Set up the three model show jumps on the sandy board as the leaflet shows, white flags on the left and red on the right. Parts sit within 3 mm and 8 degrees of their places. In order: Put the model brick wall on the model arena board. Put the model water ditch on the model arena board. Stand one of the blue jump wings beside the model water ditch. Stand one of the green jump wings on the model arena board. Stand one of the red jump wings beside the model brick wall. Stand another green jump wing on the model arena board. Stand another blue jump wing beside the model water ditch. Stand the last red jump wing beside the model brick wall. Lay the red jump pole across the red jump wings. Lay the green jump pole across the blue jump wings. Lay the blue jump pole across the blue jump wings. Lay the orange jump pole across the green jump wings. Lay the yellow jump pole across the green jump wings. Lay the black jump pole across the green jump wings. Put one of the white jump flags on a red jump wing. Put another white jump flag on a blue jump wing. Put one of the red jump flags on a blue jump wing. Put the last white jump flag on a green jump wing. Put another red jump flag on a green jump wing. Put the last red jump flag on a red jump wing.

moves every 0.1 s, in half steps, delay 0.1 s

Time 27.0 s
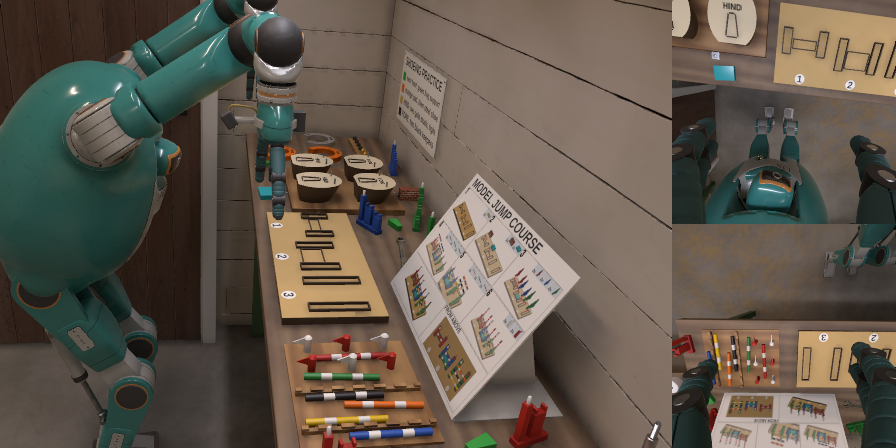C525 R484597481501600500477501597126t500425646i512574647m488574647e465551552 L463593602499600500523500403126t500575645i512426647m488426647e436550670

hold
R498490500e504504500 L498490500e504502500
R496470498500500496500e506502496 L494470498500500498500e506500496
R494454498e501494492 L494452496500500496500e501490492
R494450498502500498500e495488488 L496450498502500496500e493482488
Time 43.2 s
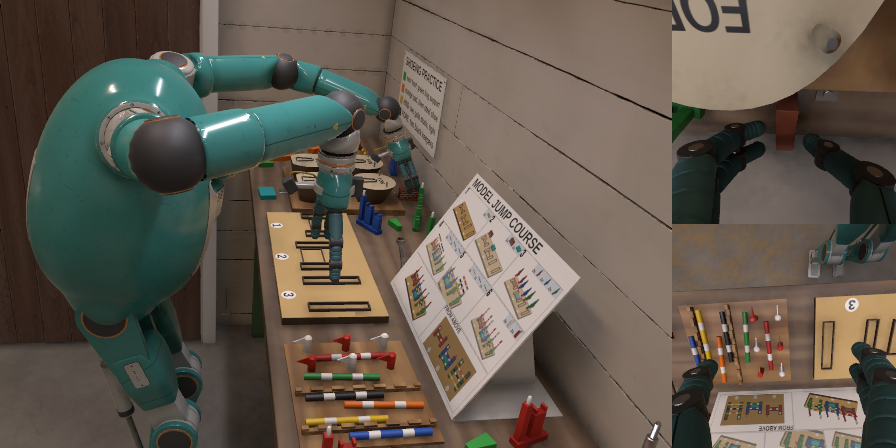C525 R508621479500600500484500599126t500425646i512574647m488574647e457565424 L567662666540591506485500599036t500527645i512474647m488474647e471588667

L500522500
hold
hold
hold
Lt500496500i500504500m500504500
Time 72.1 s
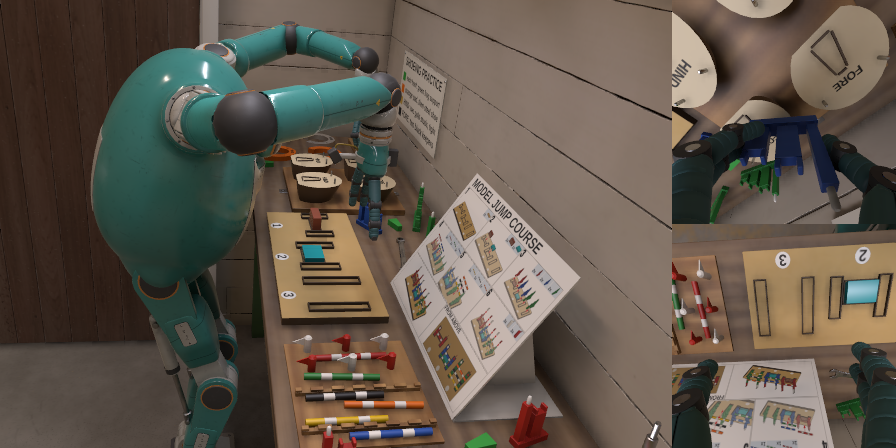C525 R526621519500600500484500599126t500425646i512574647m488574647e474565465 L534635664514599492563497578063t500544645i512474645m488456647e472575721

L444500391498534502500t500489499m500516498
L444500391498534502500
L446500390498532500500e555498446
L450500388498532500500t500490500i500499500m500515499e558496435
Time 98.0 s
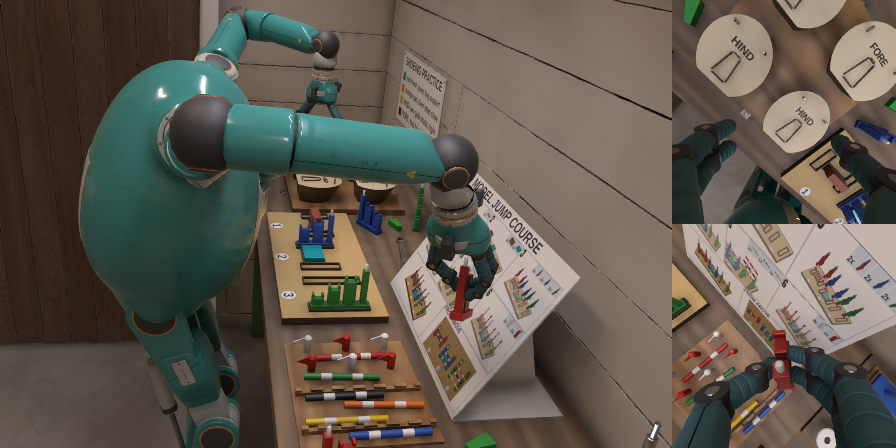C525 R558616453527592529588488454005t500488645i512510647m488511647e467558428 L499625654500600500581500442094t500556646i512445647m488445647e438564696

R440498595482454513500
R447500600482452515500
R452500604484452514500
R456500603486452514500
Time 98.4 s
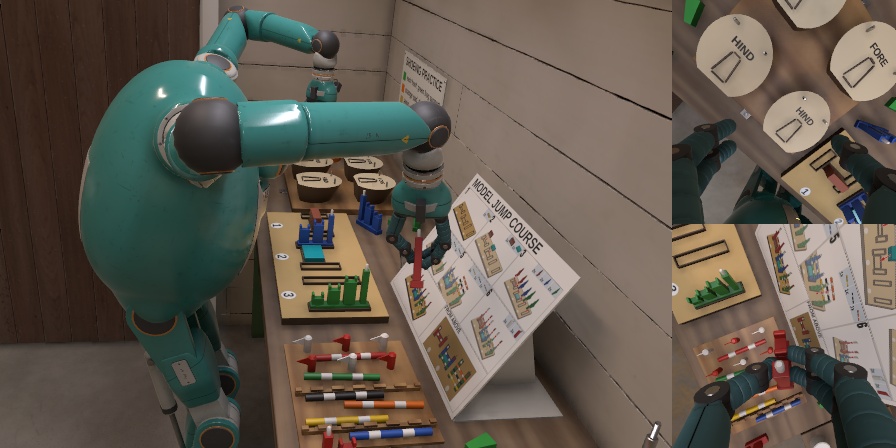C525 R543616474510597520599492490005t500488645i512510647m488511647e471561427 L499625654500600500581500442094t500556646i512445647m488445647e438564696

R460500604488450516500e611572527
R464500608491450519500e621566546
R469500609493450519500e624552568
R469498611495450521500e612522579
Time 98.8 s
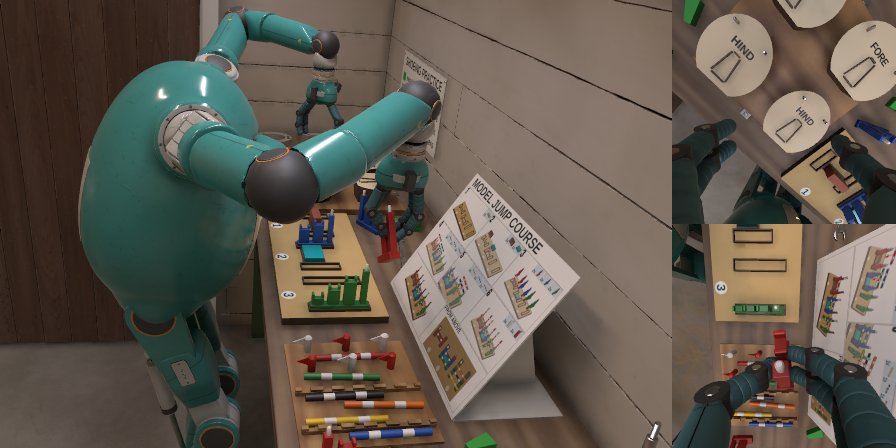C525 R534616497493599511596504528005t500488645i512510647m488511647e494577433 L499625654500600500581500442094t500556646i512445647m488445647e438565696

R469502611495452523500e597490590
R471500611499452522500e582472594
R473500611501454522500e573472601
R473502611503454524500e567484608
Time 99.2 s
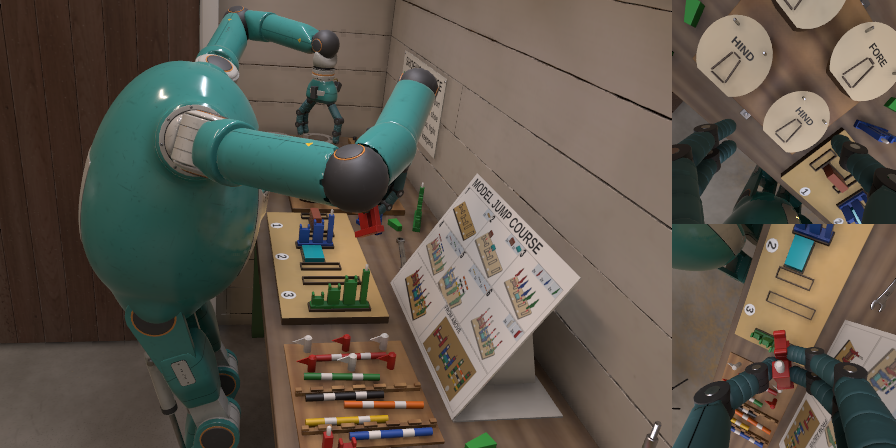C525 R527615521475597500577520561005t500488645i512510647m488511647e516576452 L499625654500600500581500442094t500556646i512445647m488445647e438564696

R473500611505456523500e556486613
R473502613508458525500e549500618
R473500613510458525500e537496622
R473504613510460525500e527504625
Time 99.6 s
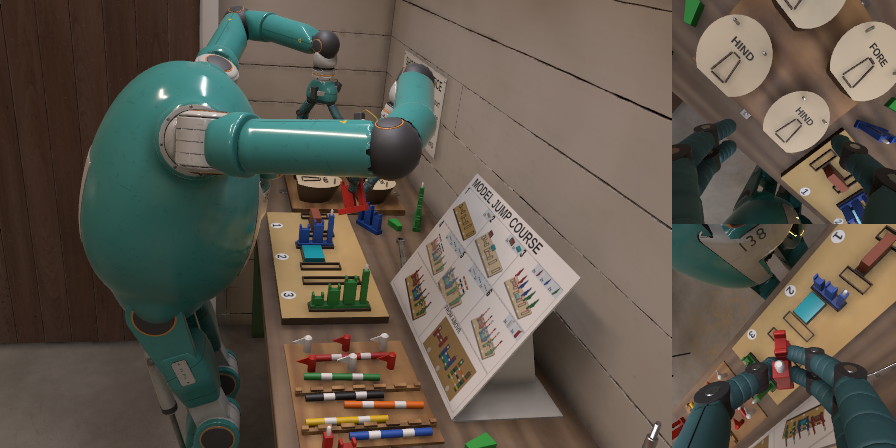C525 R520615546459591491547529583005t500488645i512510647m488511647e530574478 L499625654500600500581500442094t500556646i512445647m488445647e438564696

R473502615511464525500e518516629
R473516613511466525500e507532626
R474538607511468525500e499544621
R478564590513470524500e490540604
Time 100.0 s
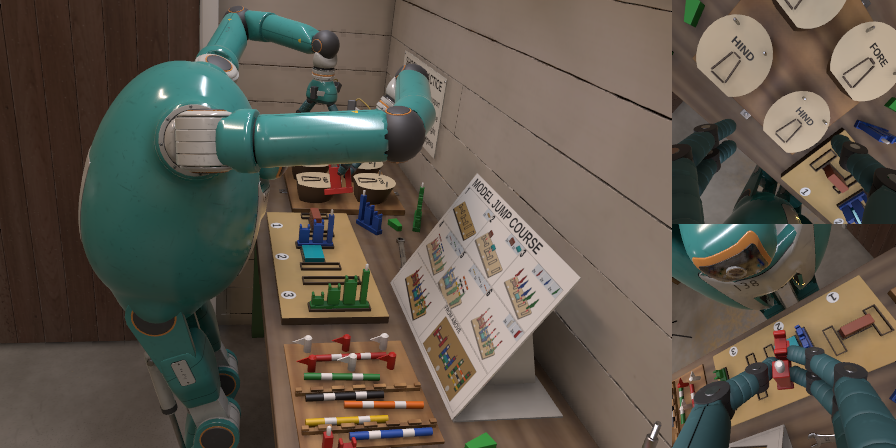C525 R514617570445582484515529594005t500488645i512510647m488511647e534577506 L499625654500600500581500442094t500556646i512445647m488445647e438565696

R485592567513472522500e485554581
R492604542513476518500e484568559
R495604521510480517500e485572538
R497584508508488511500
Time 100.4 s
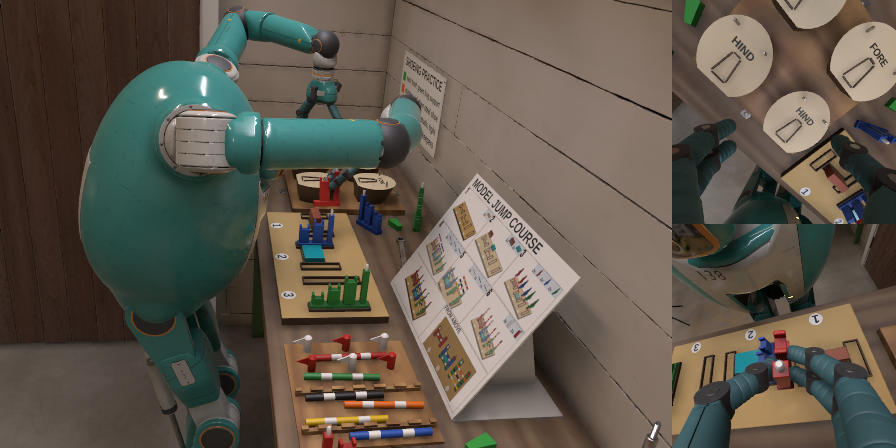C525 R510635586435573477490521597005t500488645i512510647m488511647e531589526 L499625654500600500581500442094t500556646i512445647m488445647e438565696

R500562502505494503500
R500536500
R500516498t500513494i500487494m500487494
hold
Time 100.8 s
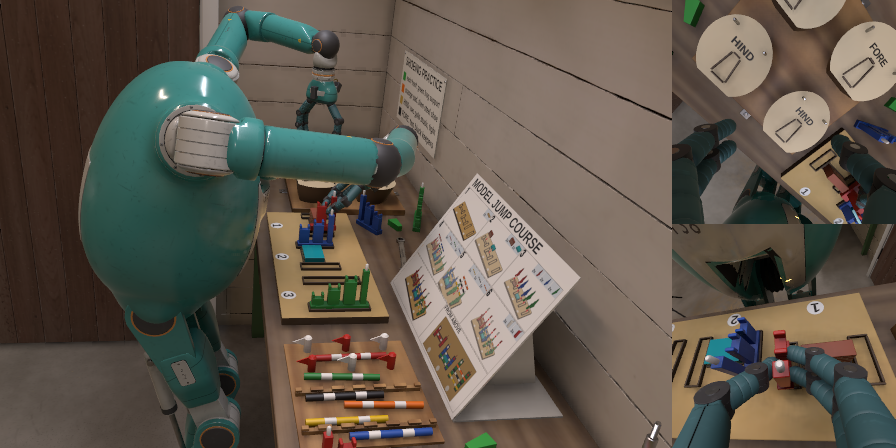C525 R510649587433570476483517597005t500488645i512510647m488511647e529599529 L499625654500600500581500442094t500556646i512445647m488445647e438565696

hold
hold
R496498499516506500500
R493498495530508500500
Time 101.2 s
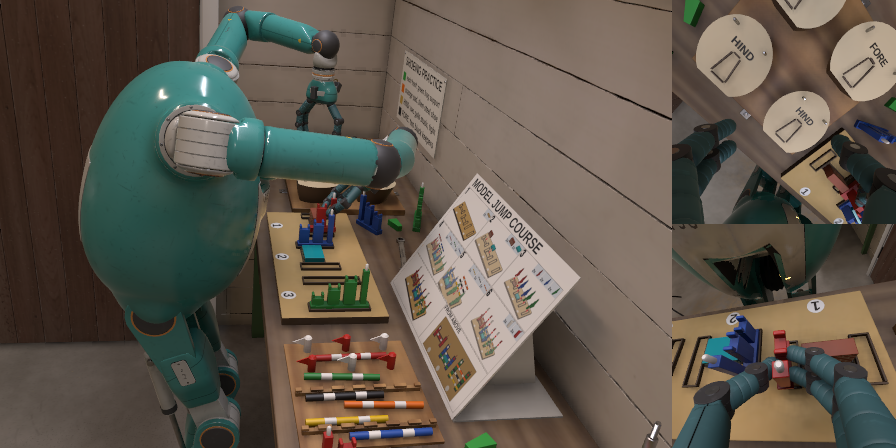C525 R509650587433571478483515597005t500488645i512510646m488510647e529599529 L499625654500600500581500442094t500556646i512445647m488445647e438565696

R497498494522506501500
R498498498
hold
Rt500509497i500491496m500490496
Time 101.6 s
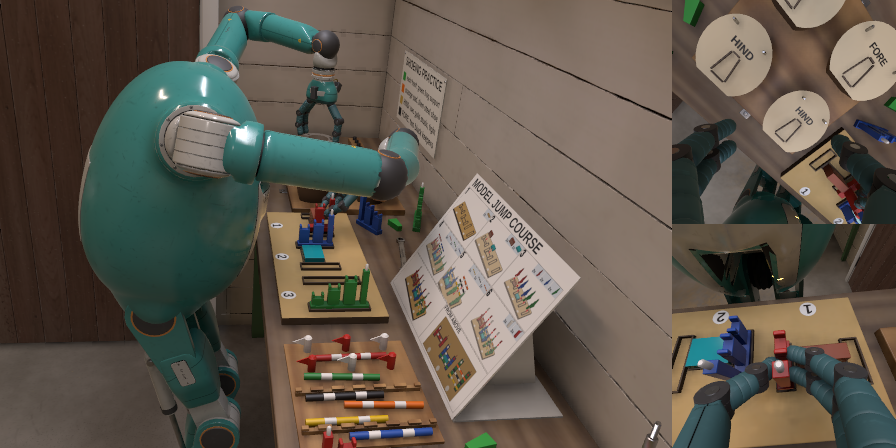C525 R509649586432573490487502599005t500488645i512510646m488510647e531601520 L499625654500600500581500442094t500556646i512445647m488445647e438565696

R500500500500500498500
R498500498503500492500
R496500499504500483500m500491496
R496502501
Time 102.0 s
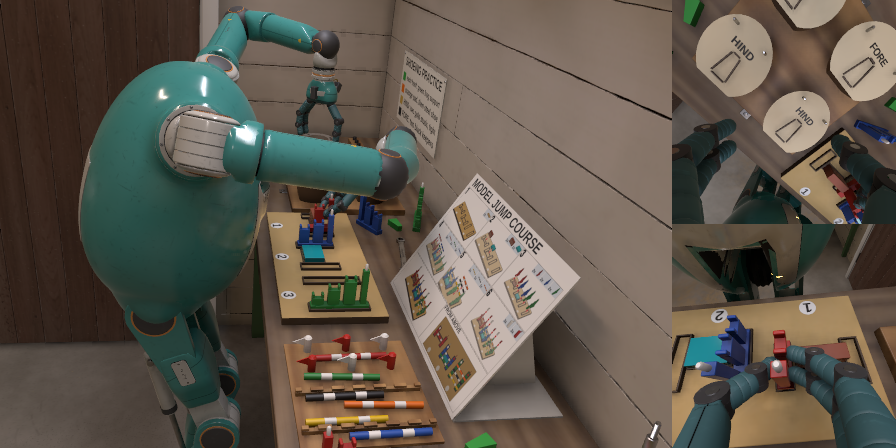C525 R508649586436576491487502599005t500488646i512510646m488510647e532600519 L499625654500600500581500442094t500556646i512445647m488445647e438565696

R496508501499500496500
R496508499500500498500
R494504499
R500506500499500506500
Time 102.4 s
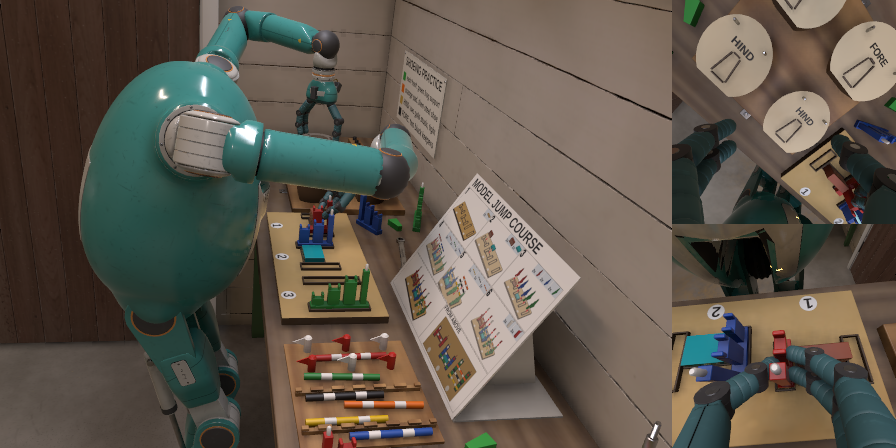C525 R508651586439579491487502599005t500487646i512509646m488510647e532600518 L499625654500600500581500442094t500556646i512445647m488445647e438565696

R504510501498500514500
R506512501498500514500t500511495i500491496m500490495e496512513
R504514499t500513494i500490496m500488495
R502514500498500502500t500514494i500489496m500488495
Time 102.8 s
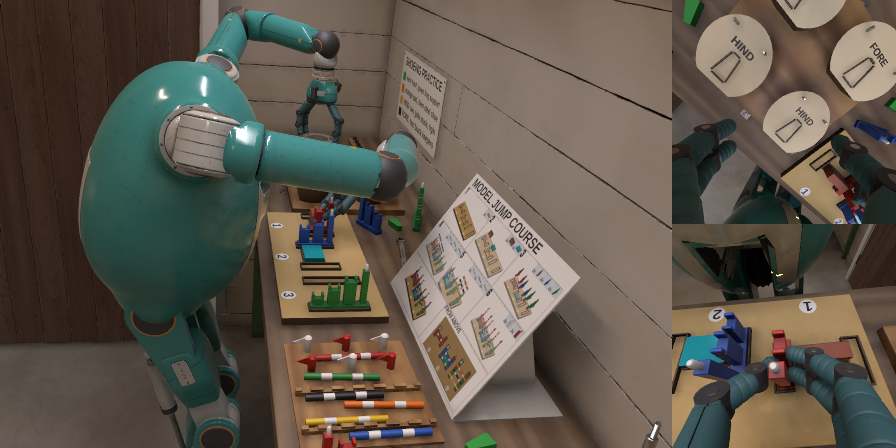C525 R508652587433573490487502599005t500487646i512509646m488510646e531602519 L499625654500600500581500442094t500556646i512445647m488445647e438565696

hold
R502510500
hold
hold
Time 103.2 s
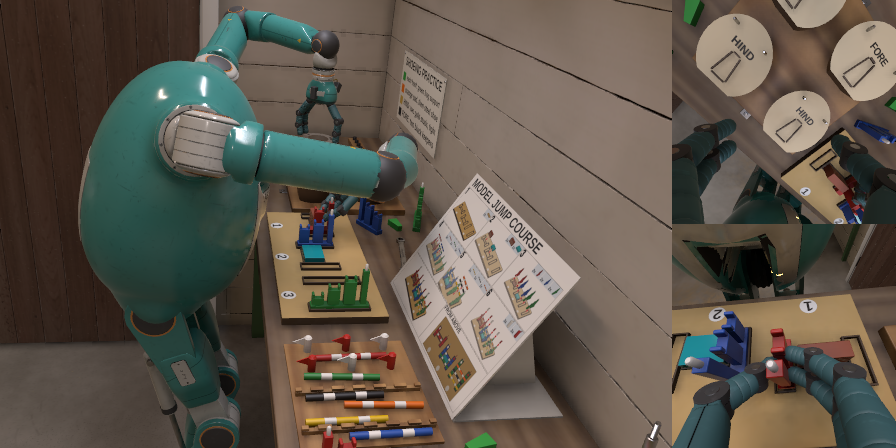C525 R508652586432573490487502599005t500487645i512508646m488510646e531602520 L499625654500600500581500442094t500556646i512445647m488445647e438565696

R502506500
R502500500
R500496502497500496500
R498490502495498491500
R496486503492496483500t500511495i500492496m500491496
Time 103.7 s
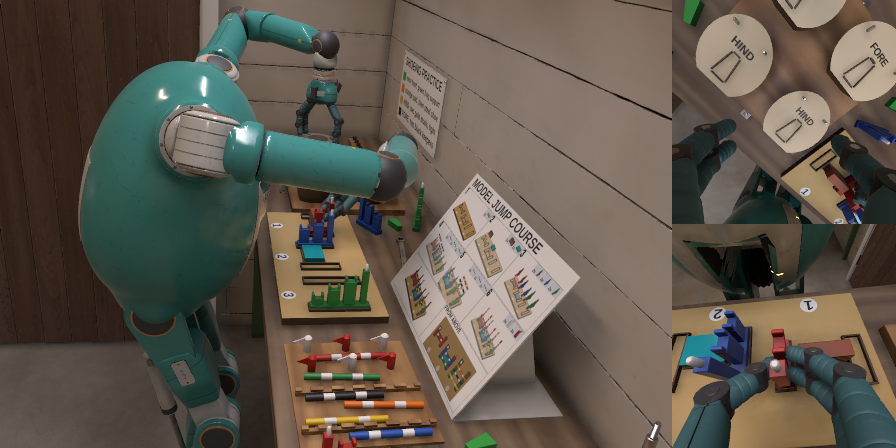C525 R509652587433573489487503599005t500487645i512509646m488510646e531602520 L499625654500600500581500442094t500556646i512445647m488445647e438565696

R496492501492496485500t500510496i500493497m500492497
R498502500
R498508500500500498500
R496506499
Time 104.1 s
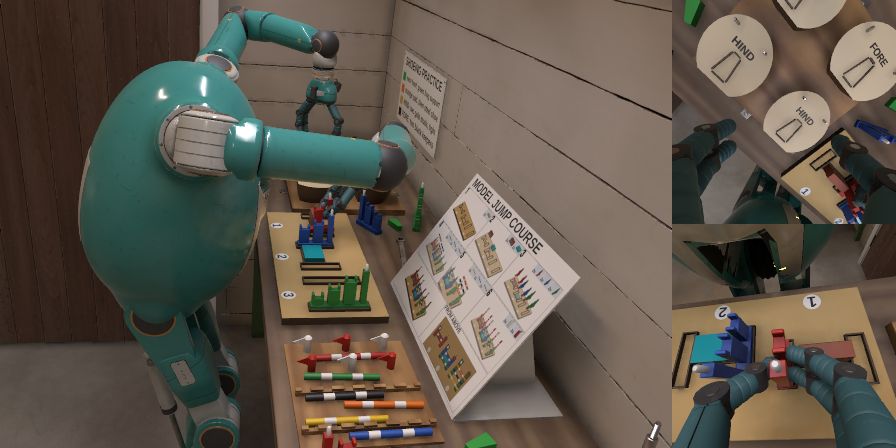C525 R508650587440579484485509598005t500487645i512509646m488510647e531598522 L499625654500600500581500442094t500556646i512445647m488445647e438565696

R496506499498500502500
R502508500497500510500
R506512501498500514500
R504514501499500510500t500512495i500491496m500490496
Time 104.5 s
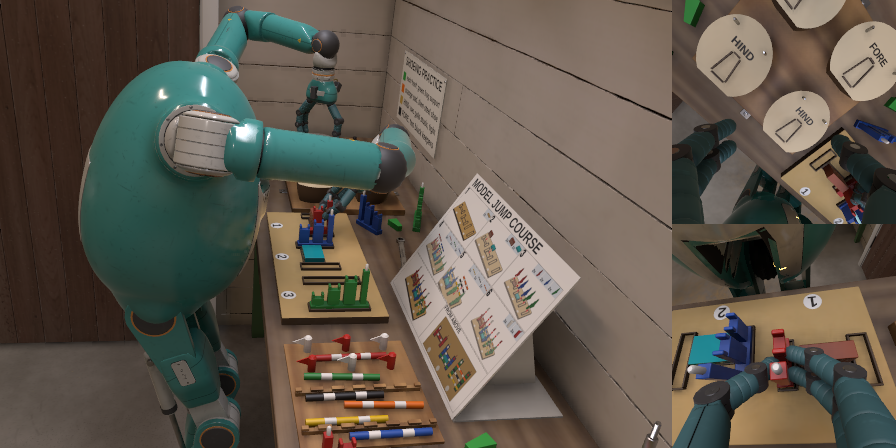C525 R508652587438577483485509598005t500487645i512509646m488510647e531599523 L499625654500600500581500442094t500556646i512445647m488445647e438565696

R504514501499500506500t500513494i500490496m500489496
Rt500515493i500488495m500489495
Ri500489495m500488495
hold
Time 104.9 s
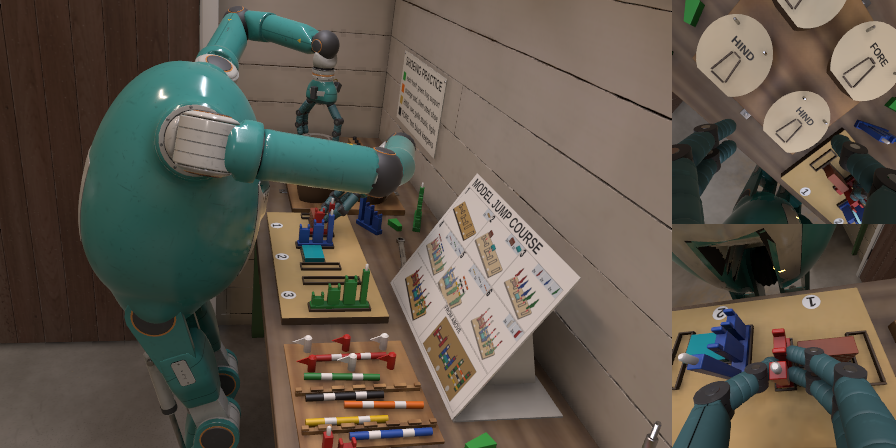C525 R509654587434573483485509598005t500488645i512509646m488510646e530602525 L499625654500600500581500442094t500556646i512445647m488445647e438565696

hold
Rt500511496i500492497m500491497 L508490497t500493500i500503500m500504500
R502502498t500504499i500497499m500497499 L515482494500498500500t500485500i500511500m500511500
R502504498t500499500i500501500m500501500 L529478488502496500500t500487500i500511500m500512500
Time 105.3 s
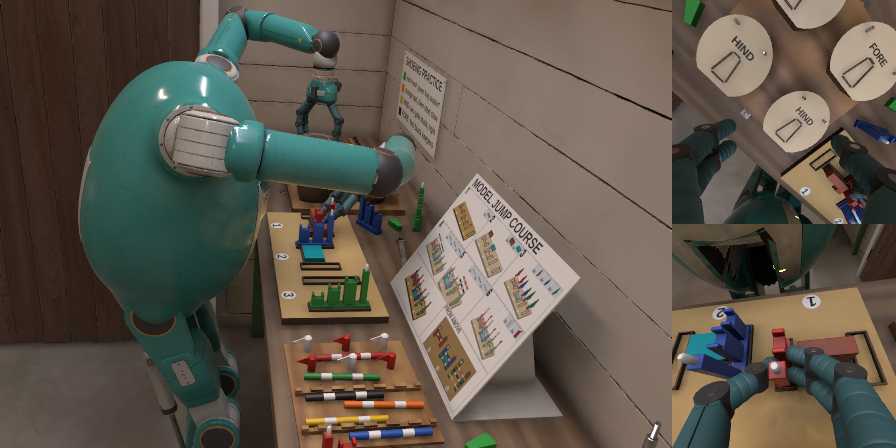C525 R509654587434573483485509598005t500488645i512509646m488510646e530602524 L500624654500600500581500442092t500555646i512446647m488445647e438565696

Rt500498500i500502500m500502500 L542476484504494499500i500511500m500512500
R500504500t500497499i500504500m500503500 L554476478504490499500i500512500m500512500
R500498502t500497500i500504500m500504500 L561476475504488499500i500512500m500512500
R500474502t500490499i500511500m500510499 L565476475506488497500t500497500i500512500m500512500
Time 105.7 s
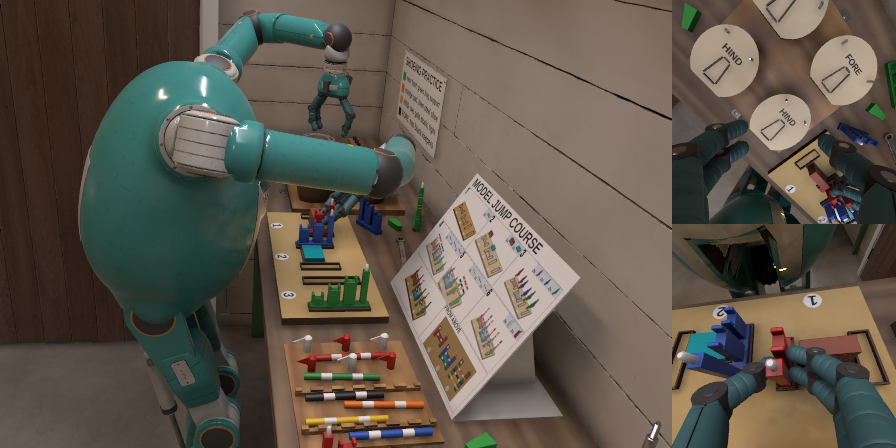C525 R509654587434573483485509598010t500485646i512511646m488512647e530602524 L508619650500600502584501446066t500542646i512459647m488459647e450567695

R500444500t500492500m500509500 L567476473506488497500t500491500i500512500m500512500
R501412494500500498500t500495500e511446488 L567478473506488499500t500488500i500512500m500512500
R502394484501500496500e513434476 L567480473506486497500t500488500i500506500m500505500
R510412444505500489500e517440433 L567480473506486497500t500488500i500505500m500505500
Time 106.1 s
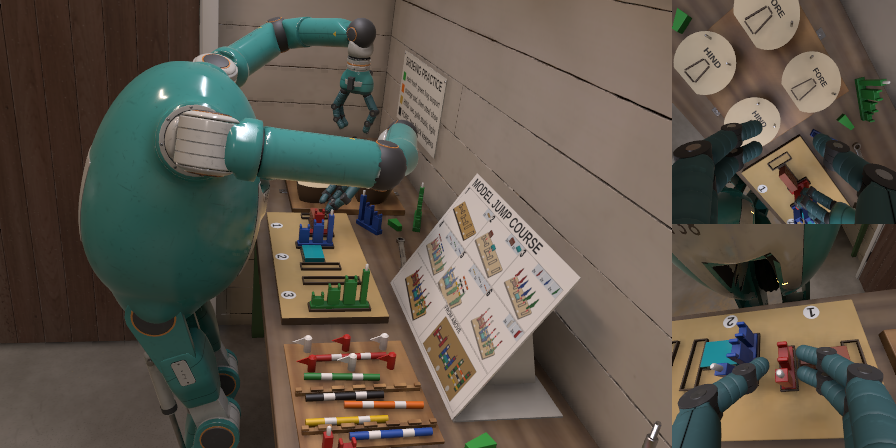C525 R509643586434573483485509598027t500477645i512521646m488521646e531596523 L523614645501600506589502454045t500535646i512473647m488473647e468569690

R517444401506498483500e517454391 L567480473508486497500t500496499i500504499m500504499
R519468378505498479500e510464369 L567480471508486497500t500497500i500502500m500503500e556474454
R519480376507498477500e498470367 L567480471506486497500t500496499i500503499m500503499e550466451
R519486376509498475500e485472365 L567478473505484495500t500490497i500506498m500506498e547466447
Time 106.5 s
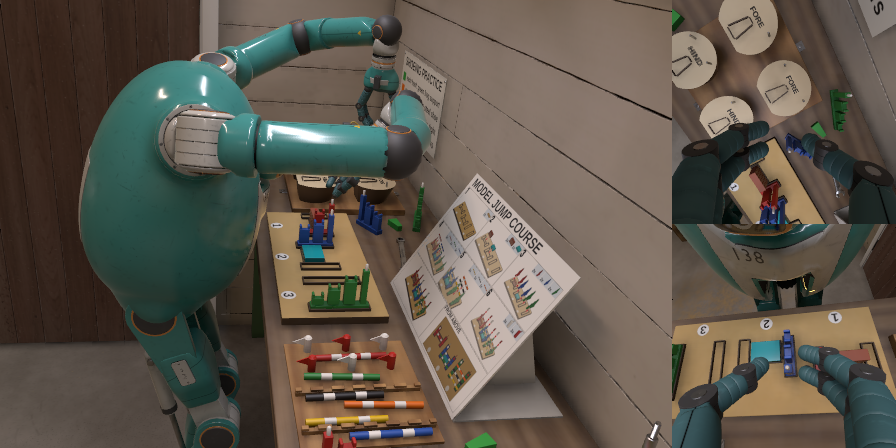C525 R512629568444582486485507599028t500477646i512522646m488522647e534584502 L538609639501599511593503464031t500526645i512478647m488478646e482566680

R519488376508498473500e471472365 L565478475505486495500t500498500i500502500m500501500e545470443
R519490376506498471500e455472367 L565478473505488495500i500498501m500498501
R521488376506498471500 L567480471505488495500e546480435
R521488376506498471500 L567484473506488497500e543478429
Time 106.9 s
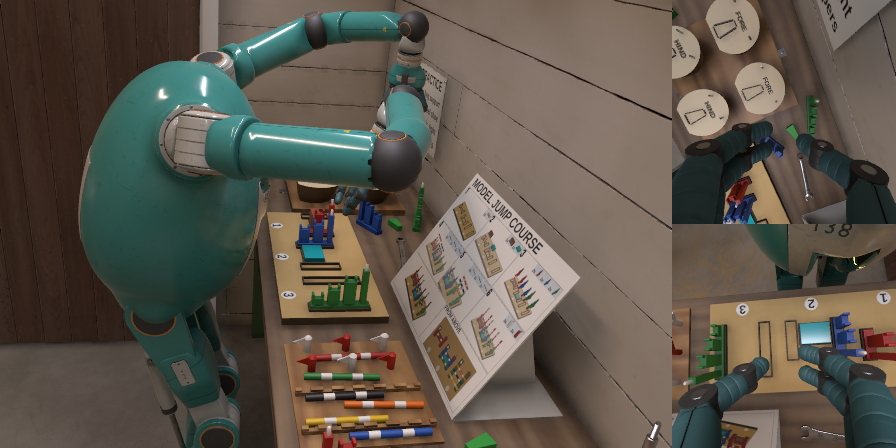C525 R517626540464593491485504599028t500477646i512522646m488522647e528578471 L553604633502599516597502475024t500522645i512480646m488480646e493560668

R519490376506498471500 L567486475506490497500i500499500m500499500e540486428
R521488376506498473500 L561498475503492495500e536500438
R521490376507498475500 L550520479503494495500
R519496386505498477500 L529540490
